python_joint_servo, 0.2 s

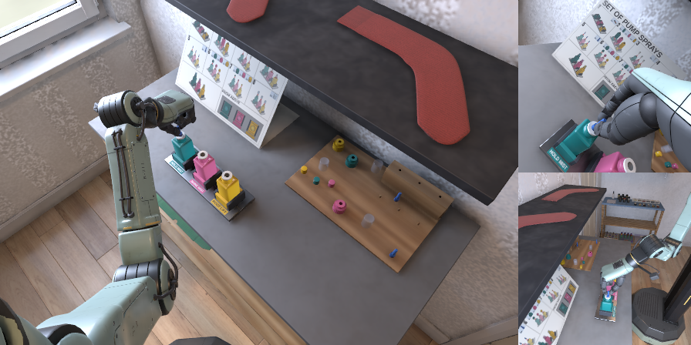R joints -67 23 98 -24 -85 33, 397 556 160, 8 7 -99, 88 47 11, 0, tips 20 45 149, 22 68 151, 8 54 78, -13 51 69. Torso joints 694. Base. Camera 237 -91 888, 30 46 -83, 83 -56 -1
arm.servo_j([-1.164, 0.402, 1.716, -0.423, -1.484, 0.573])
arm.gripper.move(0.000)
arm.move_thumb(0.020, 0.045, 0.149)
arm.move_index(0.022, 0.068, 0.151)
arm.move_middle(0.008, 0.054, 0.078)
arm.move_ring(-0.013, 0.051, 0.069)
torso.move(0.694)
base.move(0.000, 0.000, 0.000)

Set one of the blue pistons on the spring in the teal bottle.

arm.servo_j([-1.165, 0.400, 1.707, -0.425, -1.475, 0.577])
arm.move_thumb(0.021, 0.047, 0.148)
arm.move_index(0.022, 0.065, 0.150)
